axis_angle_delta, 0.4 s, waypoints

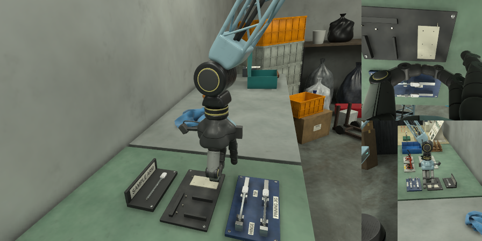R 701 -95 50, 0 -1 -100, 14 -99 1, 0, tips 0 -11 157, 30 95 176, 0 7 160, -30 94 176. Camera 494 440 440, 47 -81 -36, -88 -48 -8

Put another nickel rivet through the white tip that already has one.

position: -8.6 0.0 0.6; rotation: -0.78 0.62 0.00 0.4; thumb: 0.0 0.7 -0.4; index: 0.0 0.0 0.0; middle: 0.0 -1.4 -0.8; ring: 0.0 0.0 0.0
